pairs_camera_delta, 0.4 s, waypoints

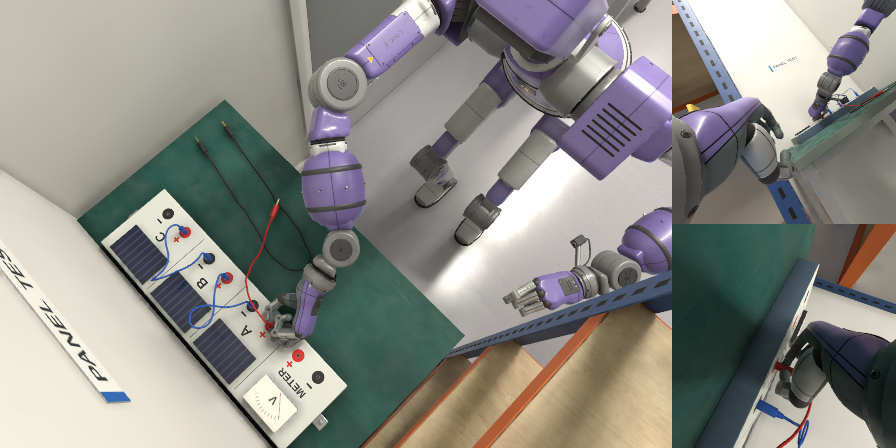R -137 201 1057, -91 30 28, 25 95 -20, 0, tips 17 36 105, 18 56 108, 7 45 62, -10 43 56. L 336 155 1079, -77 42 48, 55 6 83, 11, tips 18 -29 106, 18 -66 107, 6 -43 74, -10 -40 66. Base. Camera 1123, -1 -29 -96

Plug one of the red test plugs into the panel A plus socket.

R: position x=+0 y=+0 z=+3 rotation rx=+0.8 ry=+0.4 rz=-0.2 thumb thumb_x=+4 thumb_y=+23 thumb_z=-16 index index_x=+6 index_y=-23 index_z=-18 middle middle_x=+0 middle_y=+0 middle_z=+0 ring ring_x=+0 ring_y=+0 ring_z=+0 | L: position x=-1 y=+1 z=+0 rotation rx=+0.1 ry=+0.1 rz=+0.0 grip=+1 thumb thumb_x=+0 thumb_y=+0 thumb_z=+0 index index_x=+0 index_y=+0 index_z=+0 middle middle_x=+0 middle_y=+0 middle_z=+0 ring ring_x=+0 ring_y=+0 ring_z=+0 | base forward=+0 left=+0 turn_left=+0.0
